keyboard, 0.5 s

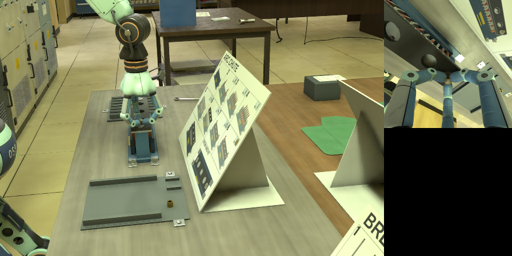R -150 425 1098, 0 100 0, 36 0 -93, 8, tips 0 -12 132, 10 7 132, -11 6 132. Base. Camera 530, -1 37 93, 100 3 0

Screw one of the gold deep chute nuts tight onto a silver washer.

> e62 x8
